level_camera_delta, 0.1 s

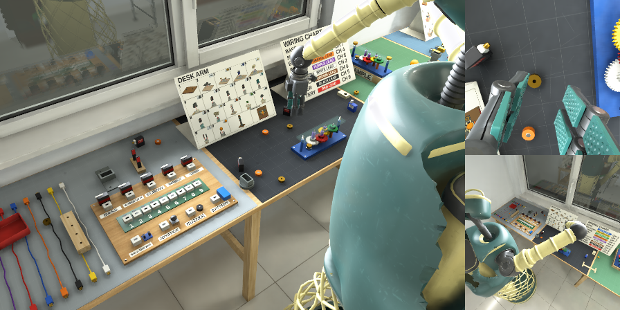R 262 903 1315, 0 100 0, 16 0 -99, 43. Base. Camera 1017, 0 66 75, 100 0 0

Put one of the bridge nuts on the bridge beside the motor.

R497505503500486500500 B500500500
